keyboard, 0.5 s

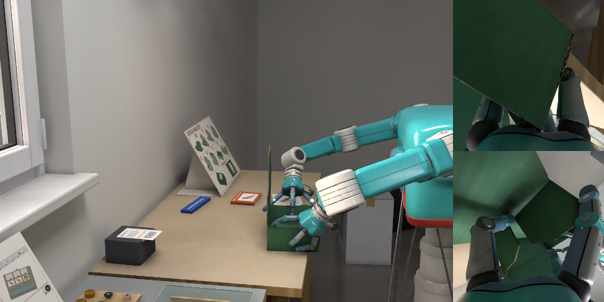R 218 614 1824, -8 74 -67, -10 -67 -73, 91, tips 0 -36 123, 89 0 113, 0 68 123, -96 0 109. L 190 629 1594, -59 77 26, 72 64 -25, 87, tips 0 26 121, 17 0 123, 0 -75 119, -2 0 120. Base. Camera 1410, 0 21 98, 100 1 0

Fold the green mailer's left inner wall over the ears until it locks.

R> a3 L> r4 x16
